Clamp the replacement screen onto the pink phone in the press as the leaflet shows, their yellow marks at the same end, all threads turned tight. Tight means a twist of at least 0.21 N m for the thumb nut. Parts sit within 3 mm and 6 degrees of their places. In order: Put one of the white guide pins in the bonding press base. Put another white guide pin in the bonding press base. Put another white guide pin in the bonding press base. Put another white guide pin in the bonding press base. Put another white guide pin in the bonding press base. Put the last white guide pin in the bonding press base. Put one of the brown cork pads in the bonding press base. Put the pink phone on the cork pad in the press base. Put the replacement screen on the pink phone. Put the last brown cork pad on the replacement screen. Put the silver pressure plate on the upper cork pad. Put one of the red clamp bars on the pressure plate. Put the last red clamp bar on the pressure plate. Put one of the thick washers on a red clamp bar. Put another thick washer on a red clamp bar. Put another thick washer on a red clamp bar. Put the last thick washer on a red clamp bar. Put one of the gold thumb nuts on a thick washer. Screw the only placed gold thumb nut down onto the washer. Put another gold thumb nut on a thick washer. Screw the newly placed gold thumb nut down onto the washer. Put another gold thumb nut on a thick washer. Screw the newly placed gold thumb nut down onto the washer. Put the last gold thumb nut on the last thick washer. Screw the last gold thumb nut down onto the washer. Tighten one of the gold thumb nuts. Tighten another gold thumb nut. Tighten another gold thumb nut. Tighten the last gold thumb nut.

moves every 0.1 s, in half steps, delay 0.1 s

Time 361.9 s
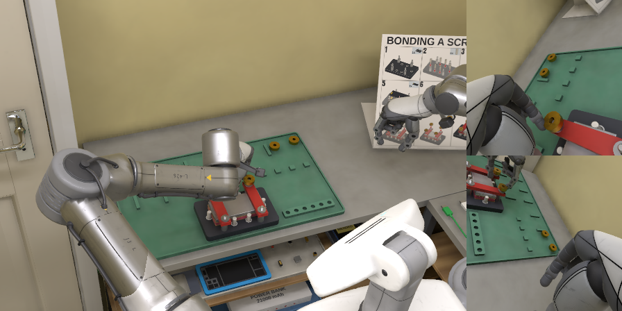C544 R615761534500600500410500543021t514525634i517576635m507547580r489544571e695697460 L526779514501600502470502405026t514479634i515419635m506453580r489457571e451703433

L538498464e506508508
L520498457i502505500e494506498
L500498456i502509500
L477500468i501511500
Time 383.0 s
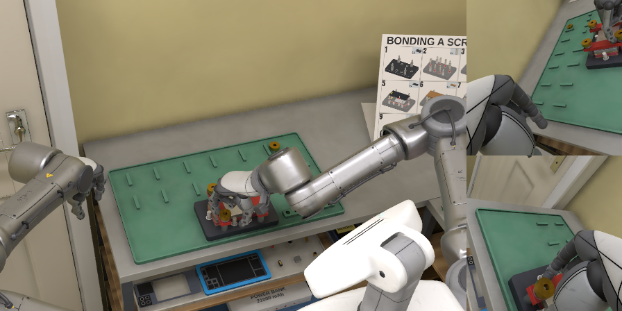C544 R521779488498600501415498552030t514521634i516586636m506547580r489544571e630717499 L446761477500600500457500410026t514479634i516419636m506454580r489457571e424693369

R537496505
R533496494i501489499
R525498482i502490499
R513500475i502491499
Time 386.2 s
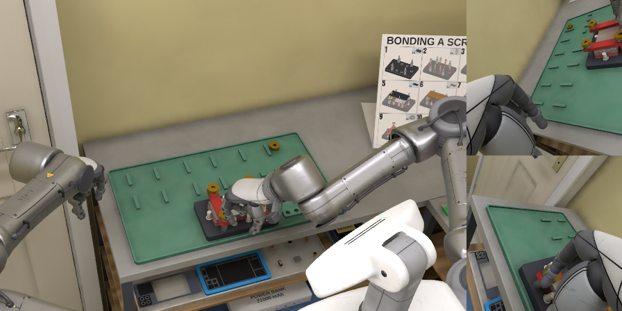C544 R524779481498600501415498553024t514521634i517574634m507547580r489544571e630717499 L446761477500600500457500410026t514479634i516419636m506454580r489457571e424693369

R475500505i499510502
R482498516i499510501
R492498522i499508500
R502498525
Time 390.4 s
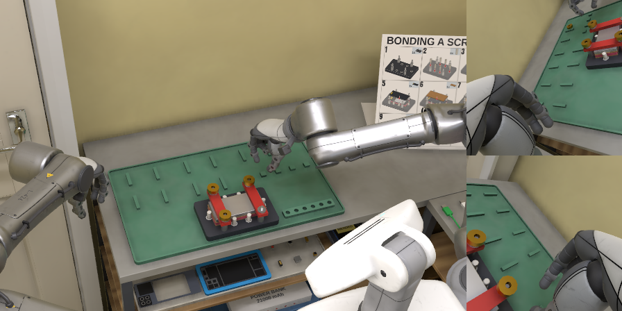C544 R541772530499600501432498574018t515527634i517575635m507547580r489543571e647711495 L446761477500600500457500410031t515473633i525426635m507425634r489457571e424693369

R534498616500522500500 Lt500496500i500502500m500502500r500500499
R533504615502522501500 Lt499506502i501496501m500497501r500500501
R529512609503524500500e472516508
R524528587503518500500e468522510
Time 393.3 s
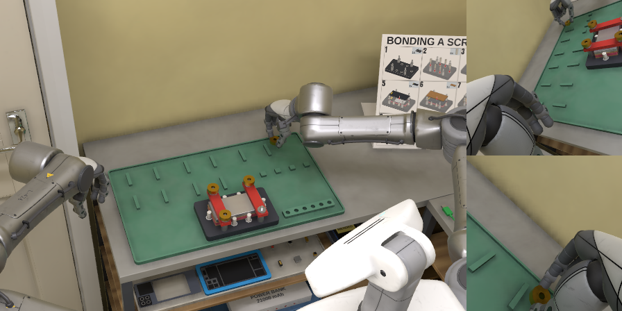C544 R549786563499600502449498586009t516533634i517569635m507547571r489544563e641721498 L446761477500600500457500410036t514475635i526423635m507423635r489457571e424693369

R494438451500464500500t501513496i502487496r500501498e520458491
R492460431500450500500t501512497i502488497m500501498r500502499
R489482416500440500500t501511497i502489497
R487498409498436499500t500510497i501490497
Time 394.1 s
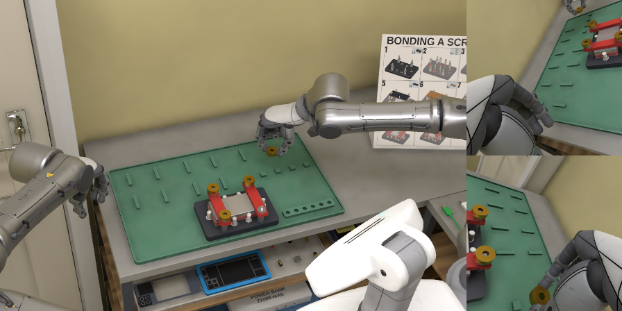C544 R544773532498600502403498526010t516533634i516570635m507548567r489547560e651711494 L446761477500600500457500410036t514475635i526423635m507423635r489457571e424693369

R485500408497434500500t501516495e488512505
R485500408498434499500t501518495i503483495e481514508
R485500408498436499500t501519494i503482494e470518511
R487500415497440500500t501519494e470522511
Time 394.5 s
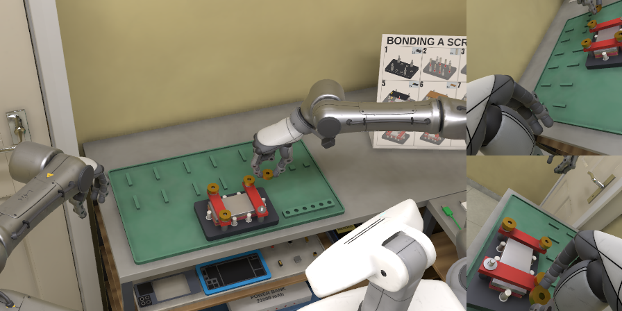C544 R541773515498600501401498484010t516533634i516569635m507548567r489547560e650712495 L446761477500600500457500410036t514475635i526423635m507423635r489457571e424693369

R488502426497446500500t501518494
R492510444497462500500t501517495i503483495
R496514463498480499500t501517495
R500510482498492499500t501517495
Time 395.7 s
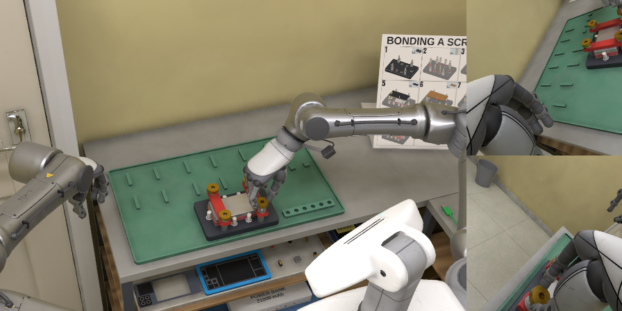C544 R538777498499600499416498446010t516533634i517570635m507548567r489547560e644718497 L446761477500600500457500410036t514475635i526423635m507423635r489457571e424693369

R503504497t500509497i501491497
R504504498t500508498i501492498
R503504500t500507498
R501502498t500512497i501489497m500500501
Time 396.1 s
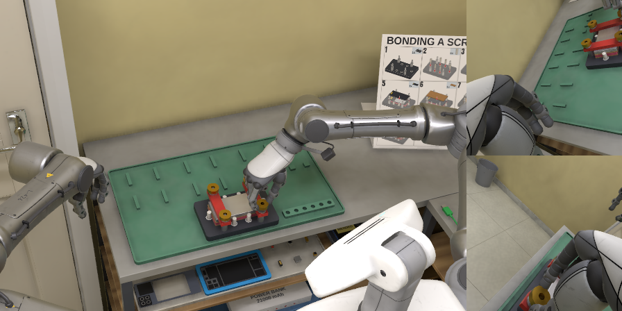C544 R538778498499600499416498446011t516532634i517570635m507548567r489547560e644718497 L446761477500600500457500410036t514475635i526423635m507423635r489457571e424693369

Rt501515496i502486496
Rt501515496
Rt501515496
Rt501515496
R501500498502506501500t501514496
R503500500502536501500t501514496i502487496
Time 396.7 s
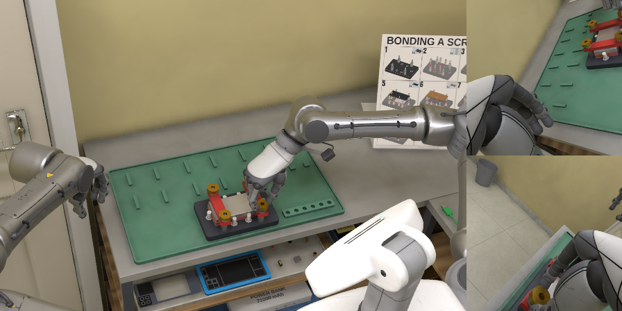C544 R538778498498600499416498446010t516532634i517569635m507548568r489547560e644718497 L446761477500600500457500410036t514475635i526423635m507423635r489457571e424693369

R504500501500568500500t500513497i501488497e534462487
R506500499500582500500t500514496
R504500498500582500500t500514496i501487496e530502491
R503502497500584503500t500511497i501488497m500500499e521548499
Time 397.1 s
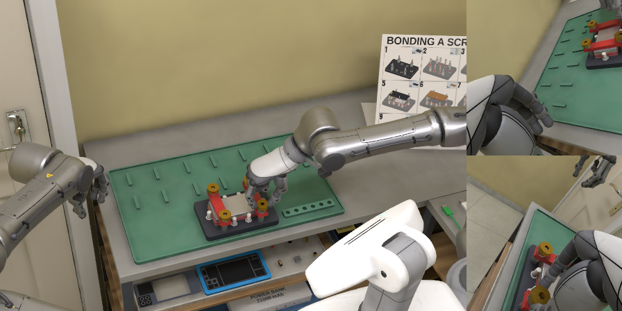C544 R539778497499600500400499499010t516533634i516570635m507548568r489547560e651713494 L446761476500600500457500410036t514475635i526423635m507423635r489457571e424693369

R503502497500592503500t500509497i502490497
R501500498502586504500t500509498i502491498
R501500498503552503500t500509498
R501498498502518501500t500512497i501489497m500500501
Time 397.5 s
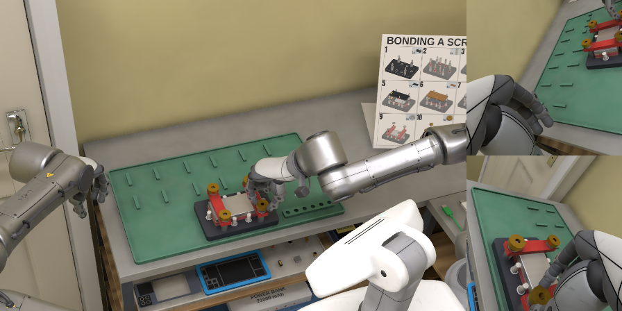C544 R538778497498600501414498552011t516532634i517570635m507548567r489547560e650722496 L446761477500600500457500410036t514475635i526423635m507423635r489457571e424693369

Rt500513496i501488496
Rt500512497i501489497
Rt500511497i501490497
Rt500513497i501489497
R503500500t500513497
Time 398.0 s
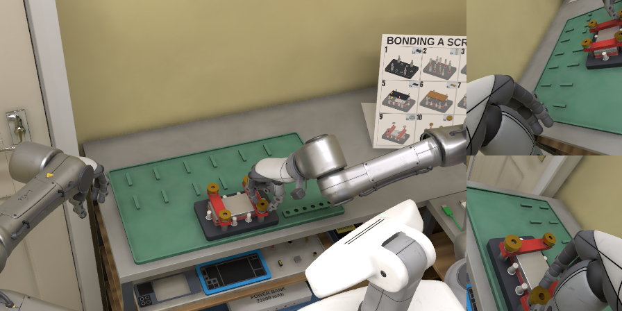C544 R538778497498600501415497553010t516532634i516570635m507548568r489547560e650722496 L446761477500600500457500410036t514475635i526423635m507423635r489457571e424693369

Rt500512497i502489497
Rt500511497i502490498
Rt500510497i502491498
Rt500509498i501492498
R503502500t500507498i501493498
Rt500503499i500497499
Rt500501500i500500501
Rt500499500i500501500
hold
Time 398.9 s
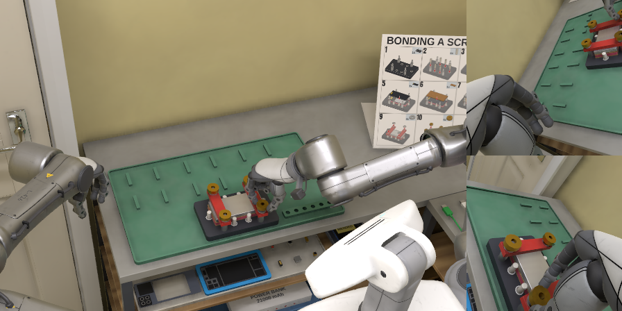C544 R538778497498600501415497553012t515531634i517571636m507548568r489547560e650722496 L446761477500600500457500410036t514475635i526423635m507423635r489457571e424693369

Rt500499500i500501500
Rt500498500i500502500
Rt499494500i500505500m500499502r500499502
Rt499491500i500508500m500499506r500498505
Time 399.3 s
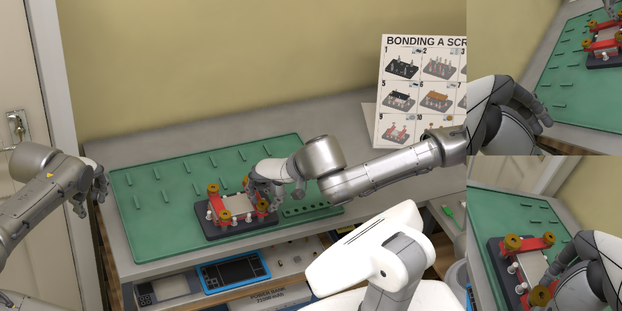C544 R539779498498600501415497553015t515529634i517573636m507548568r489547560e650722496 L446761477500600500457500410036t514475635i526423635m507423635r489457571e424693369

Rm500500506r500499506
Ri499504500m500500507r500499506
Rm500500506r500499505
Rr500498504
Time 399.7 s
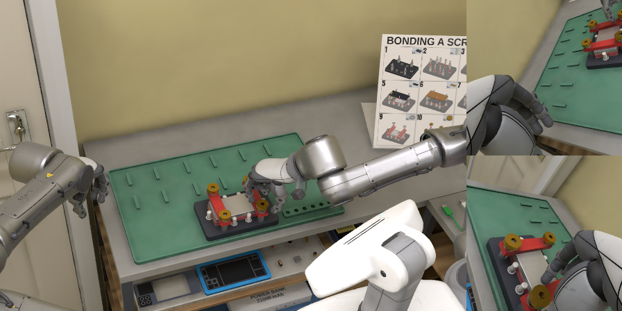C544 R539779498498600501415497553026t514522634i516580636m507547576r489545568e650722496 L446761477500600500457500410036t514475635i526423635m507423635r489457571e424693369

Rm500500502
Rm500500501
R505498497
R508498494
R512498492
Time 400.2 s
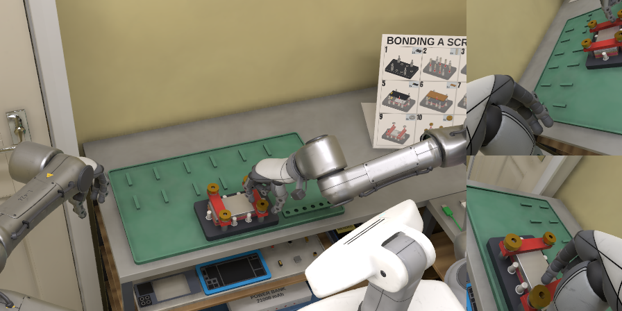C544 R539779497498600501415497553027t514521634i516581636m507547580r489543571e650722496 L446761477500600500457500410036t514475635i526423635m507423635r489457571e424693369

R512498492
R512498492
R511498493
R522498502
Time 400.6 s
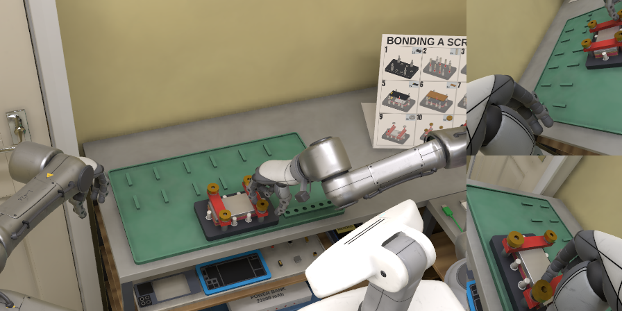C544 R541778496498600501415497553027t514521634i516582636m507547580r489543571e652722495 L446761477500600500457500410036t514475635i526423635m507423635r489457571e424693369

R538500510
R543500504i500494499
R543500489i501492499
R526500472i501491499
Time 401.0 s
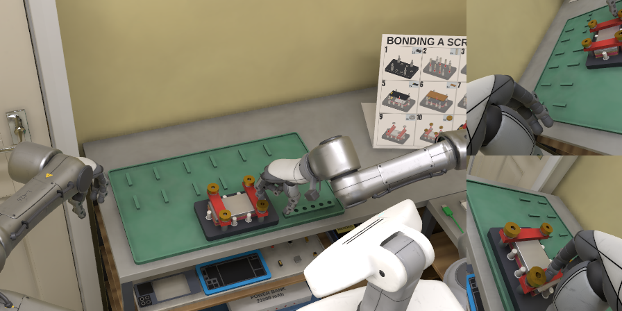C544 R546778497498600501415497553030t514521634i515586636m507547580r489543571e659722493 L446761477500600500457500410036t514475635i526423635m507423635r489457571e424693369

R503500461
R479500465i501499500
R463500472
R459500490i500505501
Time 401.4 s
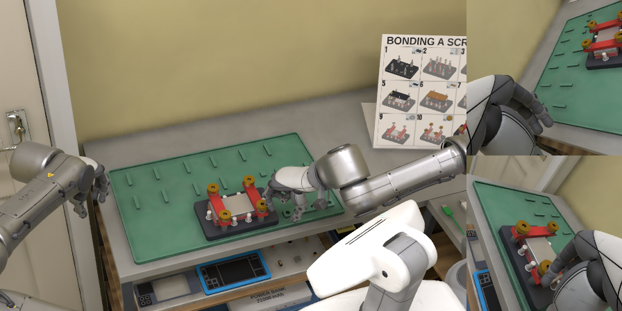C544 R548778491497600502415497553024t514521634i516575634m507547580r489543571e659723493 L446761477500600500457500410036t514475635i526423635m507423635r489457571e424693369

R462500508i500507501
R480500525i499509502
R501500537i499509501
R522500536i498507501
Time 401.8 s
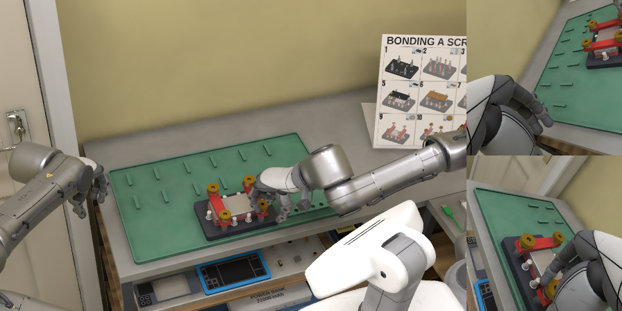C544 R540778492498600501415498552026t514521634i518580636m507547580r489543571e652724495 L446761477500600500457500410036t514475635i526423635m507423635r489457571e424693369

R541500529i498502500e535488485
R548500511i498497500
R542498490i500494499
R522498474i501493499
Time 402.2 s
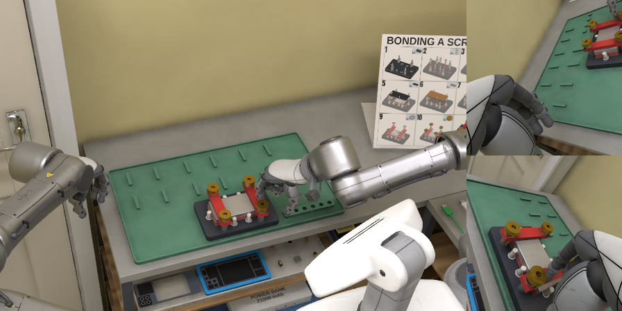C544 R548779497498600501415497553030t514521634i515586636m507547580r489543571e661722492 L446761477500600500457500410036t514475635i526423635m507423635r489457571e424693369

R502500463i501495499
R481500464
R463500470i501500500
R456502487
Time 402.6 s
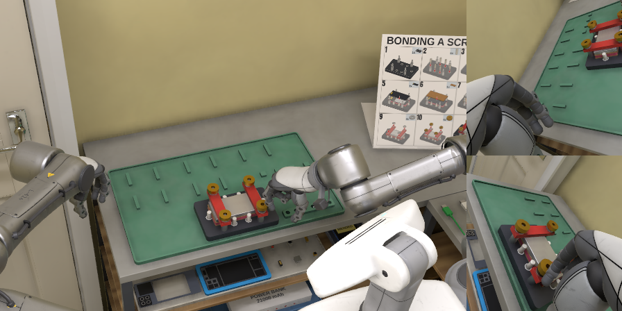C544 R548778490497600501415497553024t514521634i516575634m507547580r489543571e657723493 L446761477500600500457500410036t514475635i526423635m507423635r489457571e424693369

R460502508i500506502
R478500526i500508502
R500500538i499508501
R522500536i499506500
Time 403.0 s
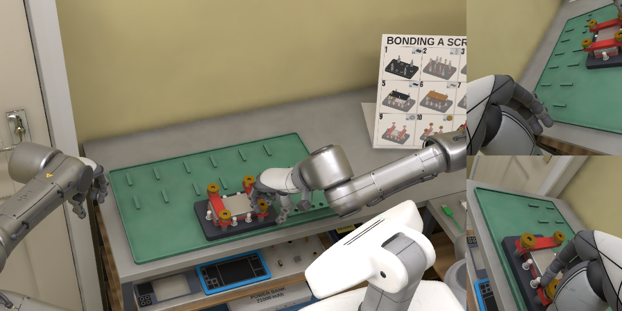C544 R541779491498600501415498553025t514521634i517578636m507547580r489543571e652724495 L446761477500600500457500410036t514475635i526423635m507423635r489457571e424693369

R541500529i498502500e535486485
R545498511i499497500e541486485
R542498490i499493500
R523498475i500493499
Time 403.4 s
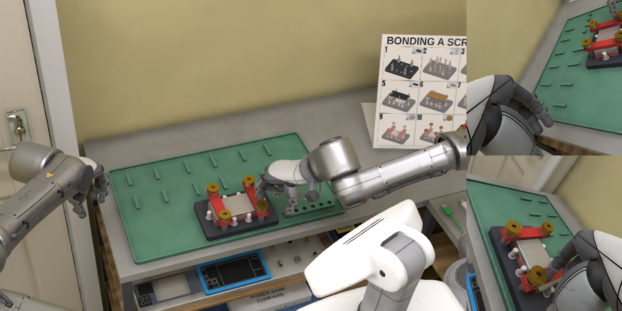C544 R548779497498600501415497553030t514521634i515587636m507547580r489543571e661722492 L446761477500600500457500410036t514475635i526423635m507423635r489457571e424693369

R502500463i501492499
R481500464
R463500470
R456500487i501503501
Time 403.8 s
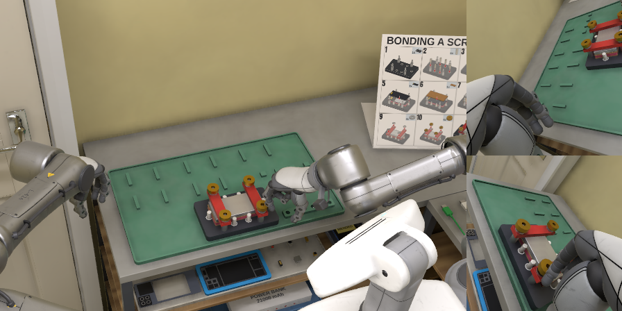C544 R548779490497600501415497553024t514521634i516575634m507547580r489543571e657724493 L446761477500600500457500410036t514475635i526423635m507423635r489457571e424693369

R460502508i501506501
R478500526i500507501
R500500538i499508501
R522498536
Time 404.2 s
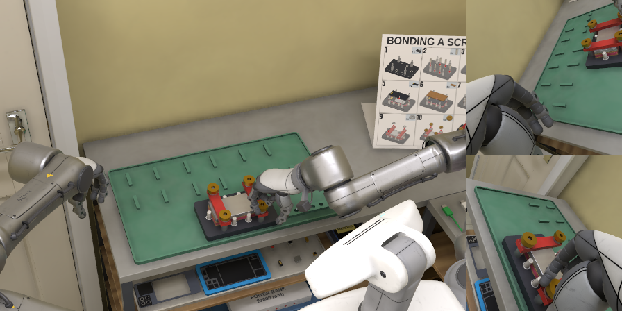C544 R541779491498600501415498553025t514521634i518577635m507547580r489543571e652724495 L446761477500600500457500410036t514475635i526423635m507423635r489457571e424693369

R541498531i498502500
R547500512i498497500
R542500490i499493500
R523500472i500493500
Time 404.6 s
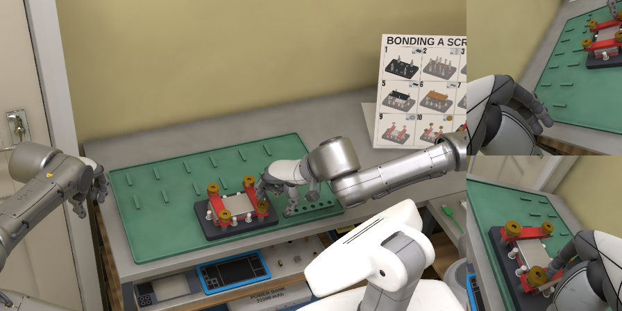C544 R547779497498600501415497553030t514521634i515587636m507547580r489543571e659723493 L446761477500600500457500410036t514475635i526423635m507423635r489457571e424693369

R502498463i501493499e493498502
R479498465i501496499
R462500471i502499500
R458502489
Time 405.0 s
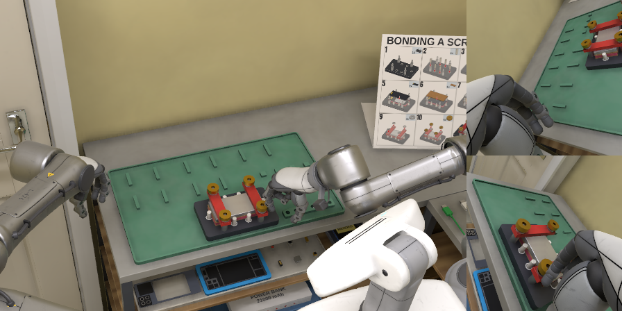C544 R547779490497600501415497553024t514521634i516575634m507547580r489543571e657724494 L446761477500600500457500410036t514475635i526423635m507423635r489457571e424692369

R461502510i500506501
R478500526i499507501
R500498538i499508501
R524498537i499507501
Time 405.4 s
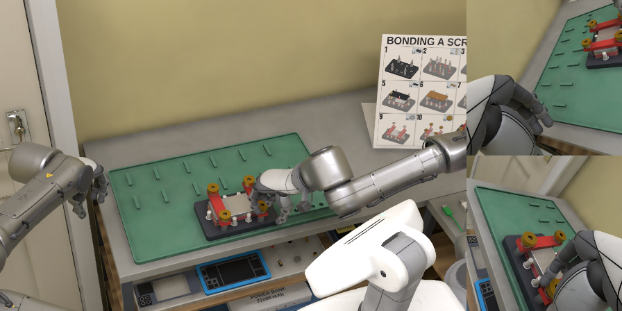C544 R540780492498600501415498552026t514521634i518578635m507547580r489543571e652724495 L446761477500600500457500410036t514475635i526423635m507423635r489457571e424692369

R541500531i498502500
R547500512i498497499
R542500490i499493499
R525498485i500493499
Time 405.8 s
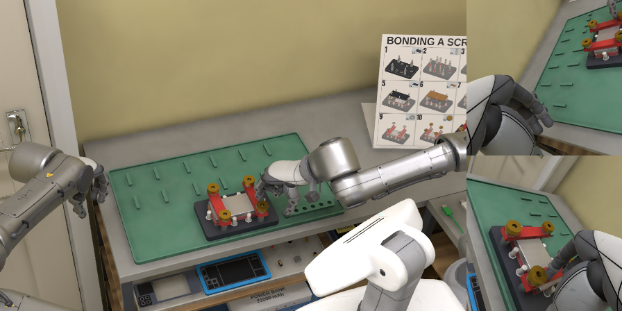C544 R548780497498600501415497553030t514521634i515586635m507547580r489543571e661723492 L446761477500600500457500410036t514475635i526423635m507423635r489457571e424692369

Ri501494500
Ri501498500
hold
hold
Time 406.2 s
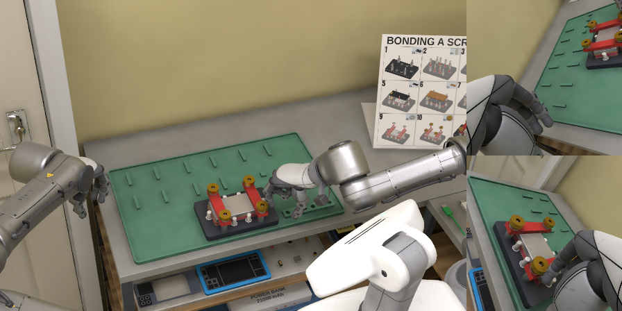C544 R550780495498600501415497553027t514521634i516580635m507547580r489543571e662723492 L446761477500600500457500410036t514475635i526423635m507423635r489457571e424692369

R500498487
R494498469e485498506
R481498464
R463498467i501502501
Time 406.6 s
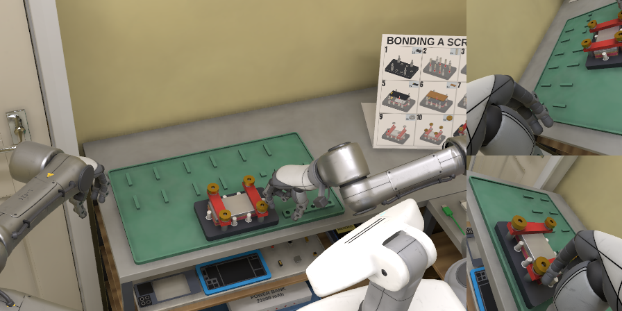C544 R549779492498600501416497553025t514521634i516577635m507547580r489543571e659723493 L446761477500600500457500410036t514475635i526423635m507423635r489457571e424692369

R456500487i501506501
R460502508i500508502
R478502526i499509501
R501498537i499508501
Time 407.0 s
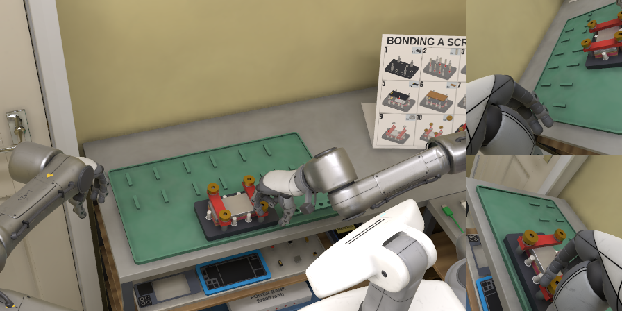C544 R541780491498600501415498553026t514521634i517579636m507547580r489543571e651724495 L446761477500600500457500410036t514475635i526423635m507423635r489457571e424692369

R511496527
R510498510i499500500
Ri499498499
Ri499496499
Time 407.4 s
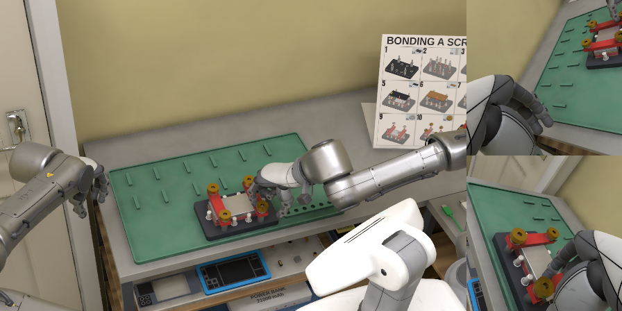C544 R542780495498600501415497553030t514521634i516586636m507547580r489543571e653724495 L446761477500600500457500410036t514475635i526423635m507423635r489457571e424692369

Ri500495499
R512498505i500495500
R526496509i500494500
R533498507
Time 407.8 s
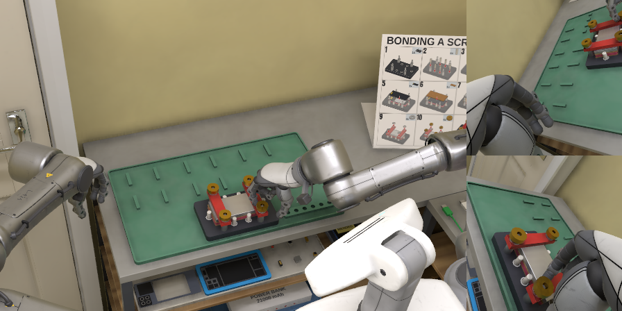C544 R543780496498600501415497553030t514521634i516586636m507547580r489543571e655724494 L446761477500600500457500410036t514475635i526423635m507423635r489457571e424692369

R534500499i501491499
R529498487i502491499
R521498478i502491499
R507498475i501497500
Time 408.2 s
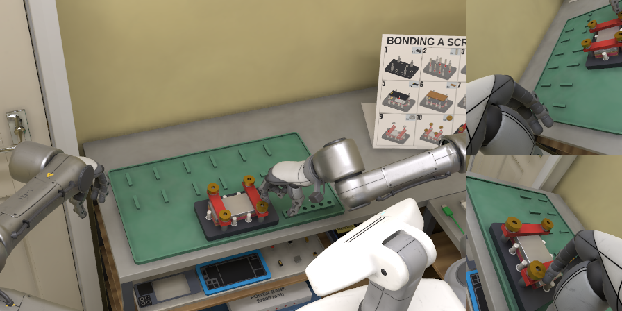C544 R549779496498600501415497553026t514521634i516579635m507547580r489543571e661723492 L446761477500600500457500410036t514475635i526423635m507423635r489457571e424692369

R494500469
R483500473i500502500
R475500477e469500513
R472500487i500506501
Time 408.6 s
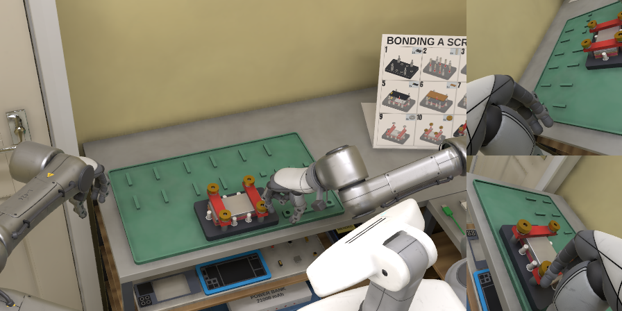C544 R548779491498600501415497553023t514521634i517574634m507547580r489543571e659724493 L446761477500600500457500410036t514475635i526423635m507423635r489457571e424692369

R470500496i500508501
R477500502i499510502
Ri499511501
Ri499507501
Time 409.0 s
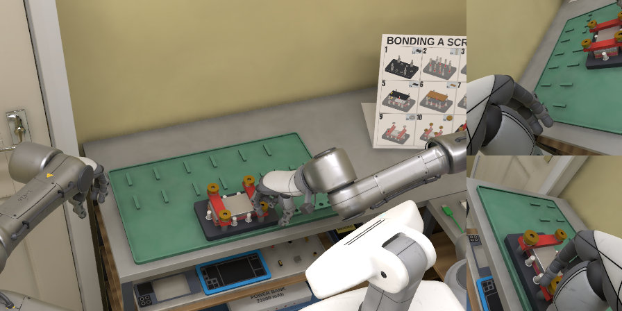C544 R542780489498600501415498553025t514521634i517578635m507547580r489543571e652724495 L446761477500600500457500410036t514475635i526423635m507423635r489457571e424693369

hold
Ri499501500
Ri499499500
hold
